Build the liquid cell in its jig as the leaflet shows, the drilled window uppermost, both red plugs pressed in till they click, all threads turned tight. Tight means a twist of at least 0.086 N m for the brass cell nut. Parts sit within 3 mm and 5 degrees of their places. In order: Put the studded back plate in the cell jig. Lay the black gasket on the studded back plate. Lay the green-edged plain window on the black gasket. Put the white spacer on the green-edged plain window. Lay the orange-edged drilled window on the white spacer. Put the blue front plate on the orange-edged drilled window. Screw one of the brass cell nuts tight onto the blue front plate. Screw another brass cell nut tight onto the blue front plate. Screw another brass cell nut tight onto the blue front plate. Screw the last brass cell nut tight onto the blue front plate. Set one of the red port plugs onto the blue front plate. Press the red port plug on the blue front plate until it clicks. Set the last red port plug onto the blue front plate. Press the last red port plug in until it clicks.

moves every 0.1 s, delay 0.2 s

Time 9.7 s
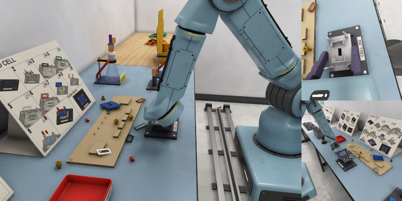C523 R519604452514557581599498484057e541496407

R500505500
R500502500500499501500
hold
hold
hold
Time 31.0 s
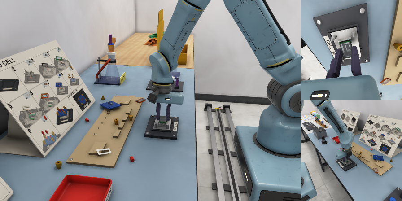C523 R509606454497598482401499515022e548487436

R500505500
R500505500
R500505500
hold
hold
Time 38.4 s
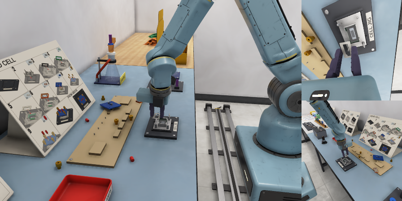C523 R511601450503598520598501478022e556482437

R502510503500499500500
R501506501
hold
hold
hold
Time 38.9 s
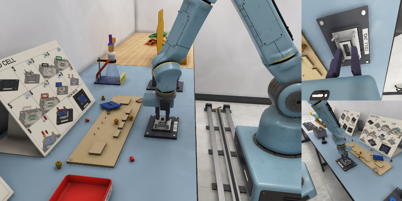C523 R515606454504598520599499486022e553484440

R500501500500500499500
R500503499501501498500
R500504499
R500504500
R501503501
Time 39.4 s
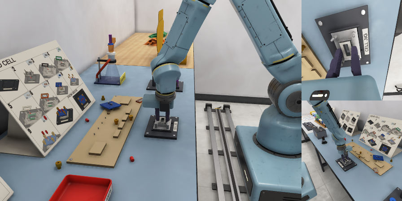C523 R515607454506598521599497485022e552484439

R500503500
hold
hold
R500501500500500500510
R500501500500500500506
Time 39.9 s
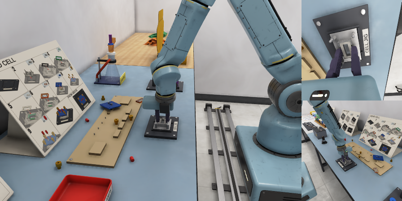C523 R515608454506598521599497485022e551485439

hold
hold
R500500500
R501498500
R501494501500500500503
R498486508502502499500
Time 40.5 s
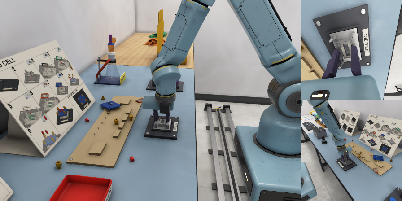C523 R515608454506598521599497485028e551485439

R493479518506506496500
R486480535511511492500e492505496
R481486550516515490500
R477492558520516489500
R477496560522516489500
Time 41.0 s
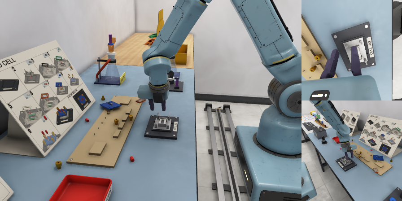C523 R511600465517594531596492473031e552484439

R477502558522516489500
R477506558523515490500
R478511555523513492500
R481514547520510493500
R488516530513506496500
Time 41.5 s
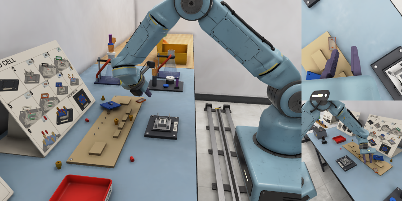C523 R500599493543573553583491445031e530504439

R495516513506502498500
R499511504503501499500
R499507502
hold
hold
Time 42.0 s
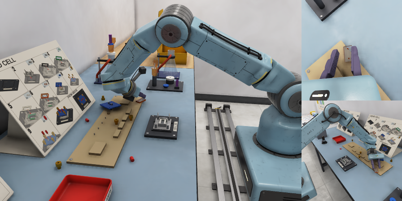C523 R494607507555557562576498435031e518522441

hold
R500506500
R500510500
R499510501
R499505501
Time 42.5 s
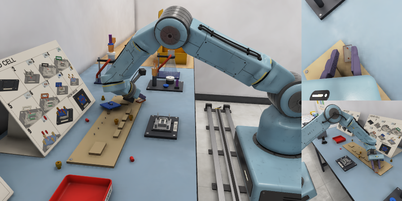C523 R494609507554557562576498435031e517524441

hold
R500501500
R500500500500499500488
R500500500
hold
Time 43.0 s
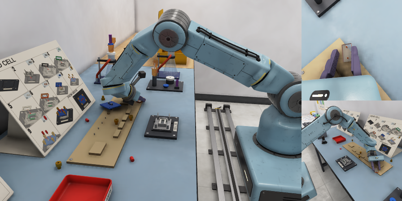C523 R494611508554557562576498435031e516526442

R500500500499500500493
hold
hold
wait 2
R501492497500499500500
R503483492500498500500
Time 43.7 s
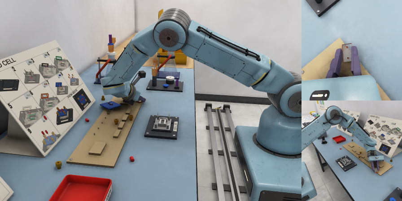C523 R494611508554557562576497436022e517525442

R509479479500494500500
R514481467500490500500
R517483457500487500500
R519486452500486500500
R520490450500485500500
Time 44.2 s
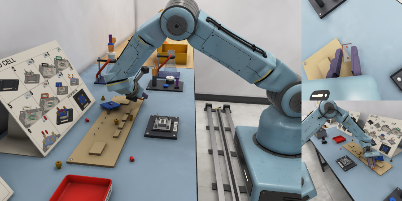C523 R497603499548557566582498443022e522514434

R521493449500485500500
R520497450501485500500
R519501450501485500500
R518505453500487500500
R515509461500489499500
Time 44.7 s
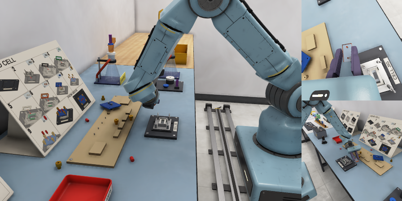C523 R508598472527557578595498468022e536499415

R510512477500493499500
R504514490
R501510498
R500505499
R500502500
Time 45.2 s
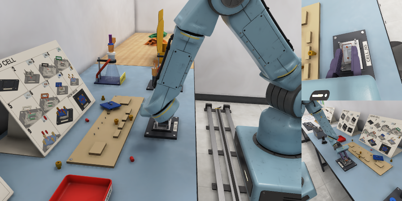C523 R515603455514557581599498485022e540498404

R500501500500499500500
hold
hold
hold
hold
